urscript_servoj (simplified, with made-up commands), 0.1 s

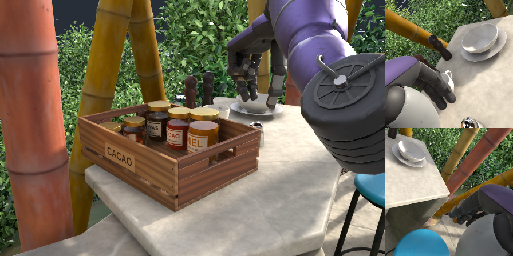R joints 83 12 -84 111 46 -100 92, 660 62 236, 0 0 -100, 100 0 0, 168, tips 26 -18 216, 37 182 218, 7 183 219, -22 184 213, -49 181 180. L joints 37 43 -19 99 35 -85 28, 835 550 156, -2 0 -100, -99 -16 2, 78, tips 26 -30 217, 41 -134 219, 11 -134 219, -17 -70 116, -37 -68 104. Torso joints 577. Camera -56 1004 392, 91 -26 -32, -27 -96 1
right: servoj([1.4539, 0.2107, -1.4702, 1.9315, 0.8106, -1.7446, 1.6121])
right: rq_move(0)
right: set_thumb([0.026, -0.018, 0.216])
right: set_index([0.037, 0.182, 0.218])
right: set_middle([0.007, 0.183, 0.219])
right: set_ring([-0.022, 0.184, 0.213])
right: set_little([-0.049, 0.181, 0.180])
left: servoj([0.6450, 0.7546, -0.3383, 1.7272, 0.6146, -1.4909, 0.4949])
left: rq_move(136)
left: set_thumb([0.026, -0.030, 0.217])
left: set_index([0.041, -0.134, 0.219])
left: set_middle([0.011, -0.134, 0.219])
left: set_ring([-0.017, -0.070, 0.116])
left: set_little([-0.037, -0.068, 0.104])
set_torso([0.577])

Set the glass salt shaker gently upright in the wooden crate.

right: servoj([1.4539, 0.2110, -1.4694, 1.9312, 0.8124, -1.7444, 1.6112])
left: servoj([0.6092, 0.7437, -0.3437, 1.7207, 0.5786, -1.4394, 0.5072])
left: set_thumb([0.026, -0.029, 0.217])
left: set_little([-0.037, -0.069, 0.104])
